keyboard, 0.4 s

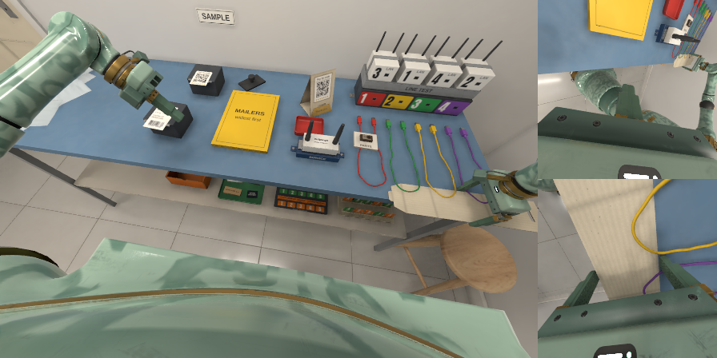R 614 554 220, 0 100 2, 15 -2 99, 107. L -239 359 392, 62 77 -15, 75 -64 -18, 0. Base. Camera 1365, 0 87 49, 100 0 0

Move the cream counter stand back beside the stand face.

R> a1 s2 x6
